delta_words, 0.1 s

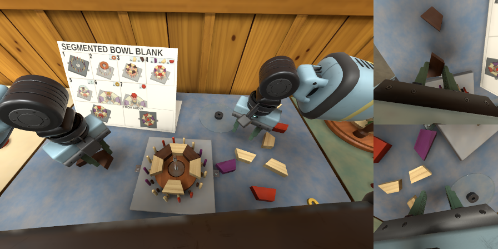R 193 377 254, -1 100 0, -84 -1 54, 47. L -247 363 161, -1 100 0, 54 1 84, 33. Base. Head -4 53. Camera 456, 0 80 61, 100 0 0

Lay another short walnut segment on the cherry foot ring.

R right 50 down 5 away 19 cw 20 L right 59 up 8 near 22 cw 5 close 9 E501499
